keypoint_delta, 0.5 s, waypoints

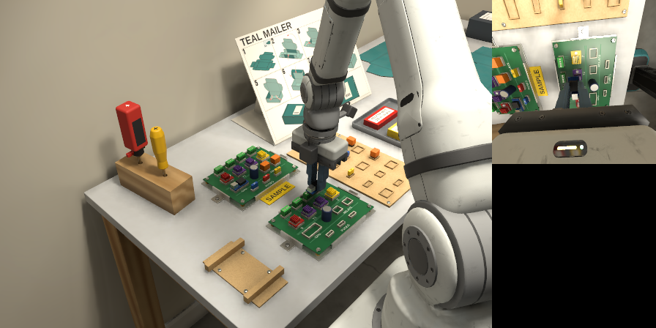R 127 640 797, 0 100 1, 70 0 -71, 15. Base. Camera 715, -2 59 81, 100 4 0

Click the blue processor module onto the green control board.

R485523419510499487489499508
